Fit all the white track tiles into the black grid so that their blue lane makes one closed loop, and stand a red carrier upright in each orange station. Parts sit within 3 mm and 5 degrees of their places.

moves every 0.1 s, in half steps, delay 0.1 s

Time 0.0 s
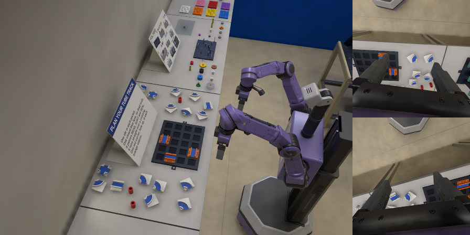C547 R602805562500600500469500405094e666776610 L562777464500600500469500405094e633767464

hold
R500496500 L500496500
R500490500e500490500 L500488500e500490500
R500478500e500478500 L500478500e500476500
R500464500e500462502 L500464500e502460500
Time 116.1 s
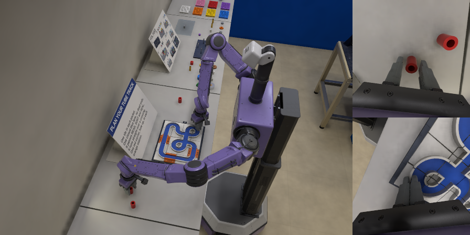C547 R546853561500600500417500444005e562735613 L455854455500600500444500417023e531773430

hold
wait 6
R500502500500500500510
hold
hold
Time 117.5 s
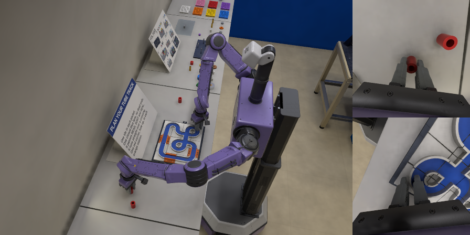C547 R546851561500600500417500444015e564734615 L455852455500600500444500417023e531772429

R494442520500484500500 L513438526500514500500
R487462537500474500522 L526458550500526500500
R477474556500466498500 L533472573500534500500
R469478570502462498500e532526579 L541476592500540500500
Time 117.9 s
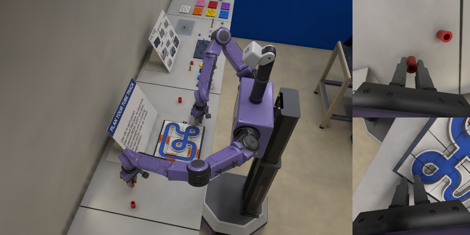C547 R544842566500600500425500434038e571733624 L459843462499600500435500424023e533768428

R467480578502458500500e537534582 L550476606500542500500e496484509
R466484584502458500500 L555478611500542498500e495486513
R464486585500458500500 L556480615502542498500e486488523
R462490585500458500500 L554486614502542498500e484486530
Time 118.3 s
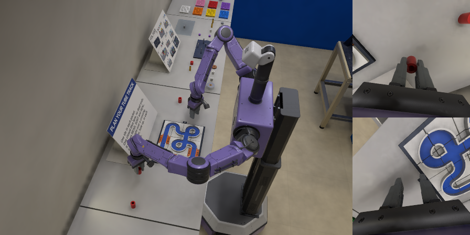C547 R538839579500600500443500418037e577739638 L467839480500600500418499443023e532765430

R462494585502458500500 L554490614502542500500e481486535
R463498587502458500500 L556494613500540500500e478488541
R463500587502458500500 L556496615500540500500e477490546
R463506587500460502500 L556502613500542500500e474494552
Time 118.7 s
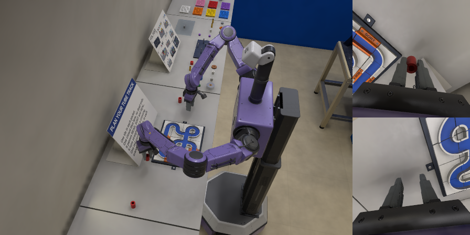C547 R532838594501600500466500406037e584746648 L477837500500600500407500464023e528763437

R463510587500460502500 L554506615502542500500e473500557
R463514587502458502500 L554510614502542500500
R464516585502458500500 L554512614502542500500
R464518583502458500500 L553516610500542500500
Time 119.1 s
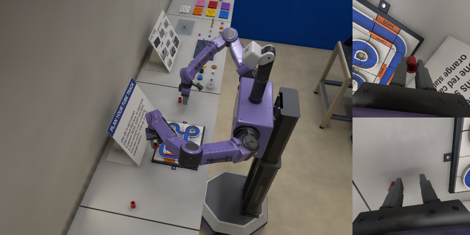C547 R525840609500600500490500401037e589753654 L486839520500600500401500489023e524763447

R467522578500458500500 L552520606500542500500e476512574
R471524569500460500500 L546522593500538500500
R477524556500464500500 L538522574502534500500
R483518538502474502500 L525518550502526500500
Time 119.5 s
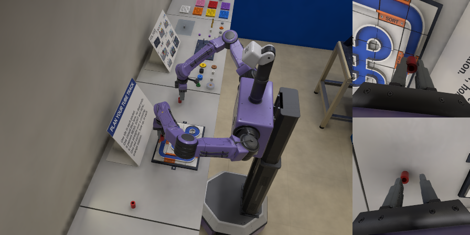C547 R520844622501600499514499401037e590758656 L494842536500600500401500513023e520765460

R490510520502486502500
hold
hold
hold
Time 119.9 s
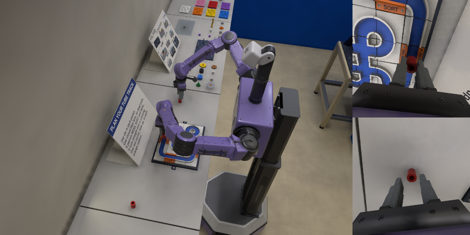C547 R519846624500600500520500402037e589759657 L496844539500600500402500519023e519765462

hold
hold
R502510498 L500500502500502500500
R502520498
R502532498 L500508502
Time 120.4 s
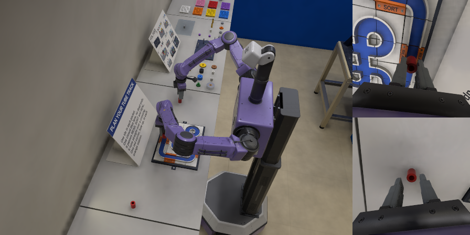C547 R519847624500600500520500402037e589760656 L496844540500600500402500520023e519766462

R500536500e490518502 L500516500
R500536500 L500522500
R500530500 L500522498
L500520498
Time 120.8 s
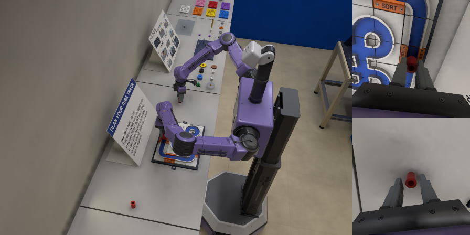C547 R519853624500600501520500402037e587762657 L496847540500600500402500520023e519767463

L502516498
L502512500
hold
R500500500
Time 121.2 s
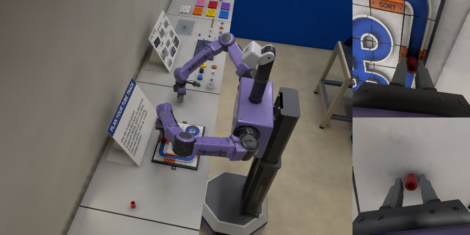C547 R519854624500600500520500402037e587763657 L496849540500600500402500520023e519768463

R500500500500500500462
hold
R500500500
hold
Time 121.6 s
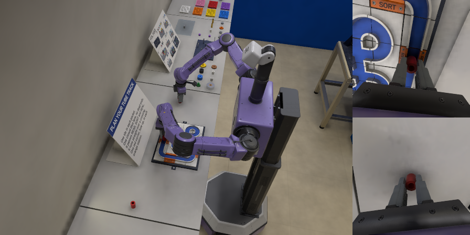C547 R519854624500600500520500402022e587763656 L496849540500600500402500520023e519768463

hold
hold
L500502500500500500512
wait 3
R500482500 L500480500e501498496
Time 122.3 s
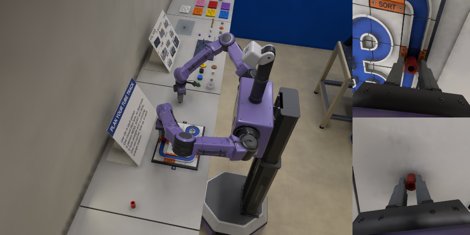C547 R519854624500600500520500402022e587763657 L496849540500600500402500520035e519768463

R500450500 L500450500e505482493
R502434489500494500500 L496434489500496500500e509470482
R506442470500486500500 L492442471500490500500e510470471
R511460443500476500500 L483462446500484500504e513480452
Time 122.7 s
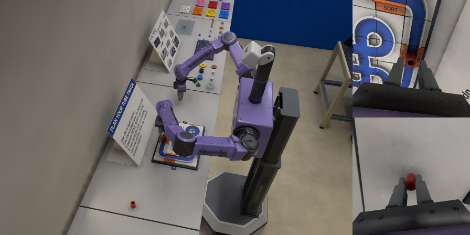C547 R519845623500600500523500403022e589760657 L495841538500600500402500518035e520764461

R513472416500470498500 L471476420500480500500e517486435
R517476394500464498500 L463482399500476500500e521492424
R520476379500462500500 L460482384500476500500e529494412
R523478373498462500500 L458486376500476498500e533500412
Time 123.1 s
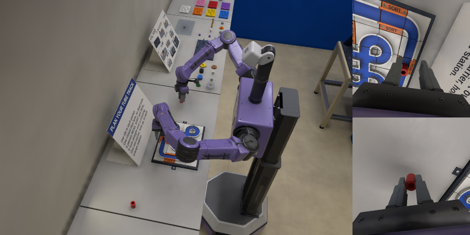C547 R522841606500600501541501409022e584756653 L490837523500600500400500505039e523762448

R523482371498462500500 L458488374500476498500e536504415
R522486369498462498500 L458492374498474498500e539506421
R522490369498462500500 L456496374498474500500e540510426
R524492368500462500500 L456498374498474500500e539516433
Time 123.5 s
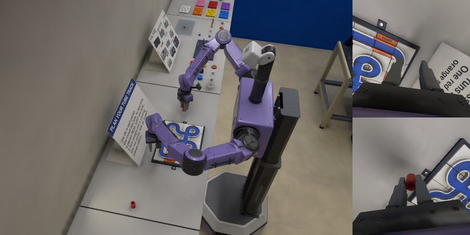C547 R525838584500600501561500421022e574751644 L482835501500600500401500490039e530763434

R524494368498462500500 L456502374498474500500
R522498369498462500500 L458506374498476500500
R522502369498462498500e434496416 L458510374500476500500
R520504369498464500500e436502409 L456514374500474500500
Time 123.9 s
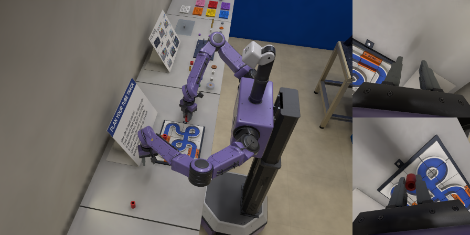C547 R530837562500600501577500436022e562747630 L475836479500600500403500475039e536766424

R522506369498462500500e440510404 L456516374500474500500
R522510369498462500500e445512399 L456520374498474500500
R522514369498462500500e450518396 L458522374498476500500
R521516371498462500500e456524395 L459526378498474500500
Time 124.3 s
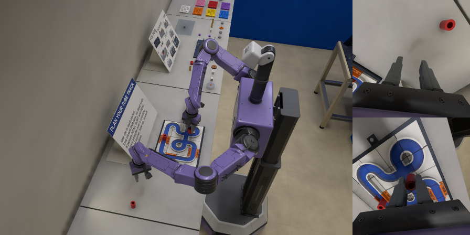C547 R533839539500600501589500455022e552749613 L467839458500600500408500461039e540770419

R520518378498462500500e463530397 L460528384498474500500
R517520392498464500500e471532410 L465528399498476500500
R513520414498468500500e479530427 L471526418500480500500
R508516441498476500500e486526452 L481520445500484502500
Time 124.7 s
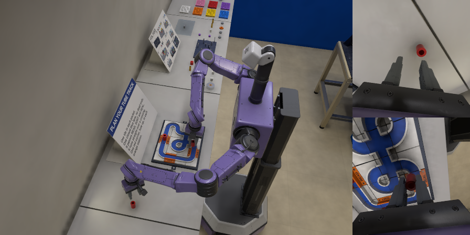C547 R537842520500600501597500475022e547754596 L461844439501600500415501448039e540772418

R504510471e493514475
L496504491
hold
hold
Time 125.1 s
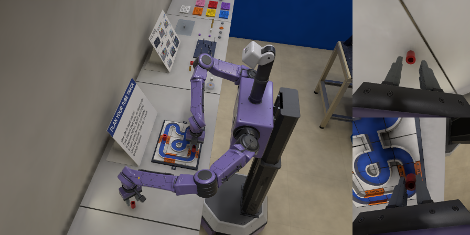C547 R537844516500600500598500481022e546756593 L460846435500600500417500444039e540773418

hold
R498500500 L502510502
L502520502
R498508500 L504532501
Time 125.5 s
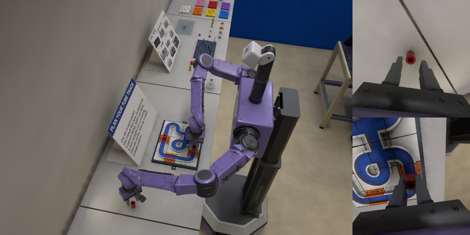C547 R537844516500600500598500481022e546756593 L460847436500600500417500444039e540773418

R498516500 L502538502
R500522500 L500536500
R500522502 L500530500
R500520502
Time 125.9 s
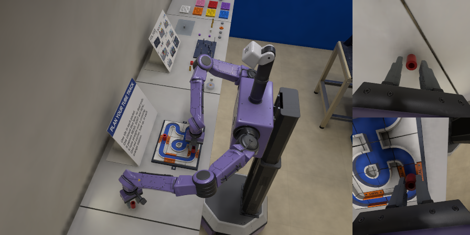C547 R537847516500600500598500481022e546757592 L460853436500600500417500444039e539775419

R500518500 L500506500
hold
hold
hold
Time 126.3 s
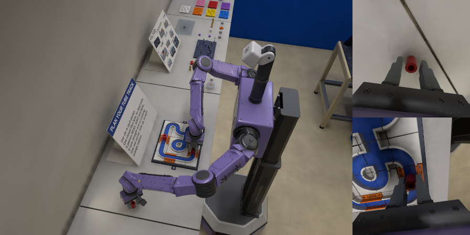C547 R537849516500600500598500481022e545758592 L460854436500600500417500444039e539775419

L500500500500500500462
hold
hold
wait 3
R500502502500500500511
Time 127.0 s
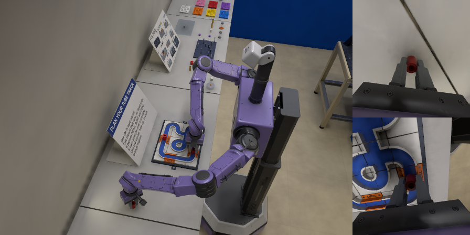C547 R537849516500600500598500481022e545758592 L460854436500600500417500444023e539775419

hold
hold
hold
R502482500 L500482502
R502450500e509478513 L500450502
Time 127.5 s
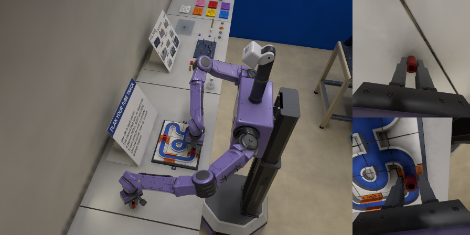C547 R537849517500600500598500481033e545758592 L460854436500600500417500444023e539775419

R500430510500504500500e513466524 L506432509500496500500
R500436529500510500500e516464540 L515440522500490500500
R501452557500518500540e520464557 L527458543500484498500
R501464584500524500540e526466578 L537470562500478498500
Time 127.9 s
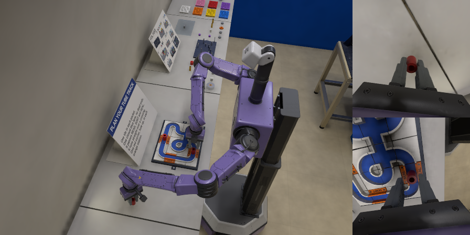C547 R537839519500600500597500478033e548752598 L461844438499600500419500442023e542772417

R499468604500526500540e534466597 L547474578500474498500
R500470620500528500520e545468609 L555474589500472500500
R504472628500528500500e554474614 L560478596500472500500
R503476632502528498500e562482616 L563480597500472500500
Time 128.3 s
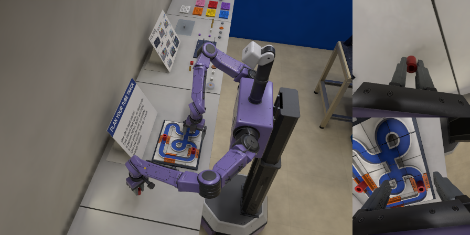C547 R537834537499600499593500463094e555747616 L469840451499600500429499430023e545769415

R503480632502528498500e568492613 L563486597502472498500
R501486633502528498500e575498607 L561490598502472498500e493488507
R500492631502528500500e580506602 L559496598502472498500e488488513
R500494631502528500500e587512598 L561498598500472500500
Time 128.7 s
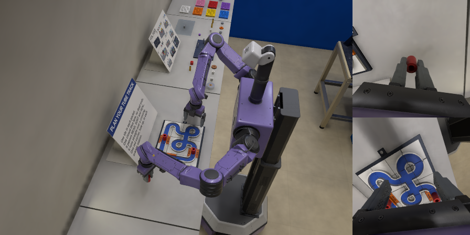C547 R537830559500600499586500448094e568746635 L480837467500600500441499419023e544767416

R503498632502528500500e590524592 L561502598500472500500
R503502632502528500500e593532585 L561506598500472500500
R503508632502528500500e595540576 L561510598502472500500
R501512633502528500500e595546566 L560514596502474500500
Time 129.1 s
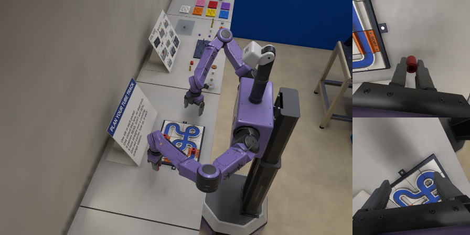C547 R537830581499600499576500435094e584751651 L490838484499600499456499410023e540763421

R500514629502528498500e594552560 L560516594502474500500
R501516622502528498500 L557518588502472498500
R502520608502528500500 L549520578502474500500
R502522587502524500500 L539522563502476500500
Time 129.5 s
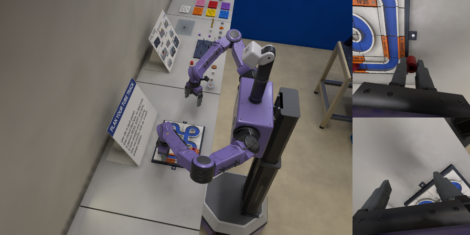C547 R537832603500600499564499423094e599760660 L500841500500600499471499404023e534759430

R500520561502518500500 L527518543502482500500
L515512522
hold
R500500502502502500500 L500502500500500500500
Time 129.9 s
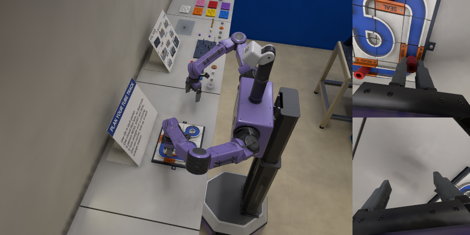C547 R537835613500600499556499417094e604764662 L505844507500600500481500402023e532758434

hold
hold
hold
hold
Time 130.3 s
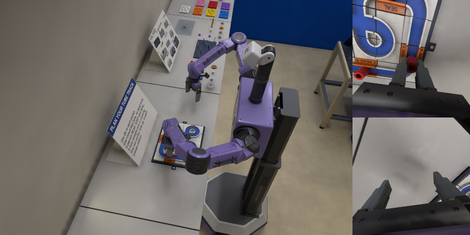C547 R538835613500600500556500417094e604764662 L505844507500600500480500402023e532757434

R500500500
L500508500
L500516500
L500522500e494516501
L500522500
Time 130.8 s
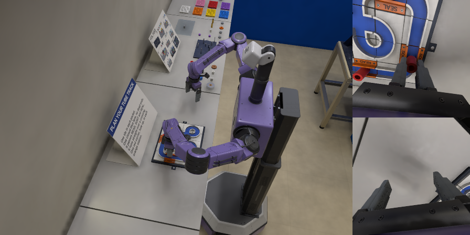C547 R538835613500600500556500417094e604764662 L505846507500600500480500402023e531758435

L500520500
L502516500
R500500500 L502510500
hold
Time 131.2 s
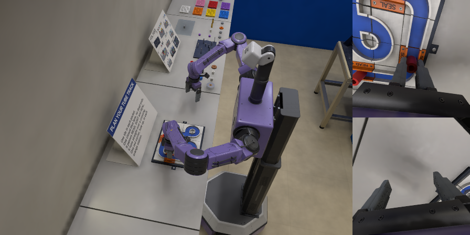C547 R537835613500600500556500417094e604764662 L505849507500600500480500402023e530760435

hold
L500500500500500500511
hold
hold
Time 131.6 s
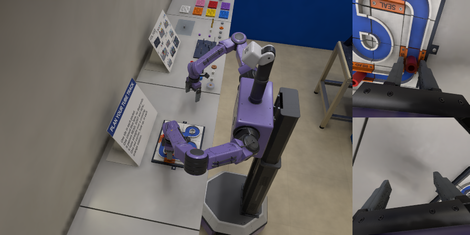C547 R537835613500600500556500417094e604764662 L505849507500600500480500402034e530760435

hold
L500494500
L500468500
L499438496
L502420481e530472469
L508422462500500500540e541480453
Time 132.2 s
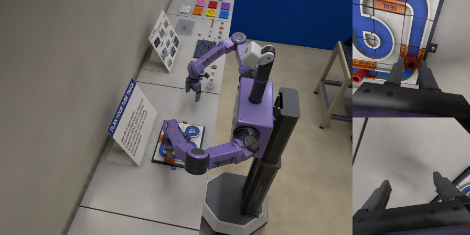C547 R537835613500600500556500417094e604764662 L505843507500600500480500402034e533757433

L513432436500500500540e554496434
L515442415500500500540e566508421
L517456403500498498525e575520415
L518470400e575534419
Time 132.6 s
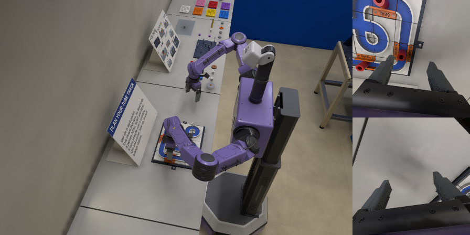C547 R537835613500600500556500417094e604764662 L507831496499600500480500402092e543757420

L517486415498500498500e564542434
L515496434e549542451
L508502460e527528474
Le512512489
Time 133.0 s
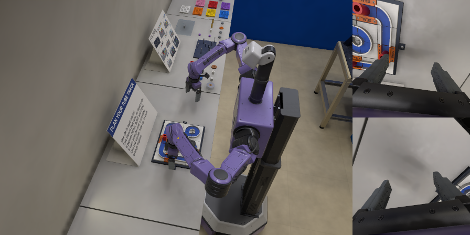C547 R537835613500600500556500417094e604764662 L509828482500600500481500402094e553764410

hold
hold
hold
L502500500
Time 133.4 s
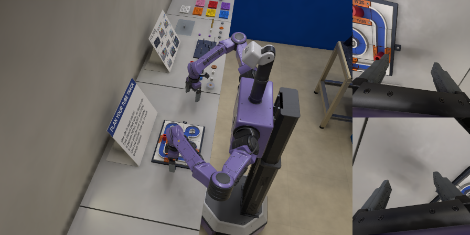C547 R537835613500600500556500417094e604764662 L509829481500600500481500402094e553764410

hold
hold
hold
hold
hold
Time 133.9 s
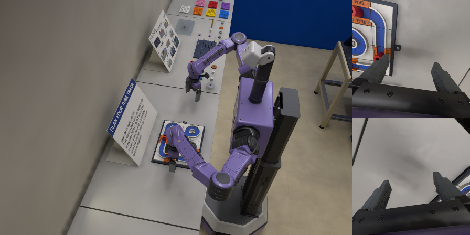C547 R537835613500600500556500417094e604764662 L510829481500600499481500402094e553764410

hold
hold
hold
hold
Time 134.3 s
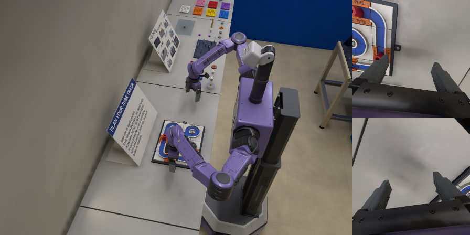C547 R537835613500600500556500417094e604764662 L510829481500600500481500402094e553764410

done
